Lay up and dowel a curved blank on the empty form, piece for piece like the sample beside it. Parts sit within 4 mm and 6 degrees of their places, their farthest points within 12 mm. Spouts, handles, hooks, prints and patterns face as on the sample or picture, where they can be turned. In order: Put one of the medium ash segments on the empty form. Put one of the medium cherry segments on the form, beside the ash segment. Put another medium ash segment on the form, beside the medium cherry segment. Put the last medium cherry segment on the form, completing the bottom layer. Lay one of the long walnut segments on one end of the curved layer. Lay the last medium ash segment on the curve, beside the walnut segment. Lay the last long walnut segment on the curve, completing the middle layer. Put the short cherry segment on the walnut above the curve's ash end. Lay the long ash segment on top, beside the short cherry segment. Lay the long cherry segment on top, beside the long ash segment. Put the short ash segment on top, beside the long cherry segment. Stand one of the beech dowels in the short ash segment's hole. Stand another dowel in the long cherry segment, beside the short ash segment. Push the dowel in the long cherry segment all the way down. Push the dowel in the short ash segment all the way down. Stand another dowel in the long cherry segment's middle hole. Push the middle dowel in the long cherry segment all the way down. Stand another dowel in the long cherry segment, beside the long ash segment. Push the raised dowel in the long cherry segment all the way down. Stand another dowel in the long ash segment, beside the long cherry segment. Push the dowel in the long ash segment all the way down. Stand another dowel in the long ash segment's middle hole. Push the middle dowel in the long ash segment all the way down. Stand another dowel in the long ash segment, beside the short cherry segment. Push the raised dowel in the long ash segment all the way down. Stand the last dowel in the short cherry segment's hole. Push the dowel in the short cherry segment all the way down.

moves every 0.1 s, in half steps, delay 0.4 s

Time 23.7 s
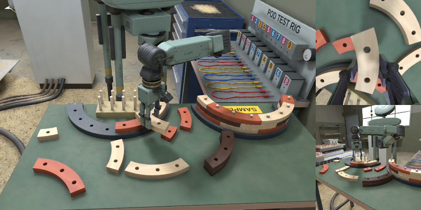C535 R493639422501600500438500422045e563587479

R372516528500470500500
R388516526500474500500e421502447
R410520521500478502500e436526451
R447526510500486502500e464530468
R476530505500492502500
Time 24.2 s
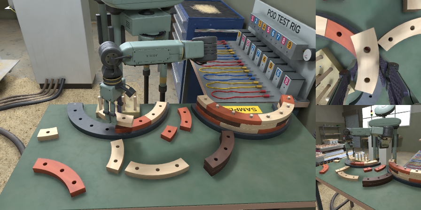C535 R460642430501600500461500408045e544586462

R494520501
hold
hold
hold
R502512500
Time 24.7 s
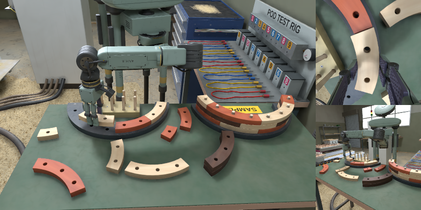C535 R446648433500600500472500404045e534591455

R504524498
R506526497500500502500
R506522499
R504518500
R502514500
hold
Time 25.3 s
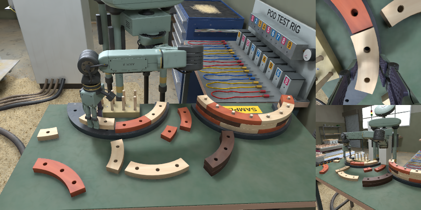C535 R447652432499600500472500404045e535592455

R500502500500500500517
hold
hold
hold
hold
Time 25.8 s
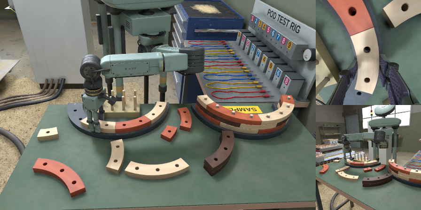C535 R448655432499600500472500404047e536594455

hold
R502496500
R502476500
R506456501500504500500
R531454508500520500500
R564466516500540500506
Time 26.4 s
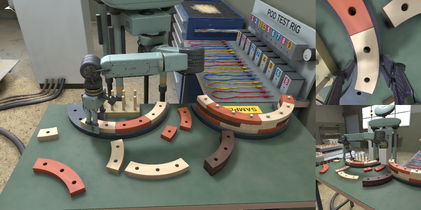C535 R448655432499600500472500404062e536594455

R600476524500556500500e586522546
R618482530500566500500e602536560
R629488533500572498500e605542572
R633492534500572498500e602526590
R629496535502566498500e593512604
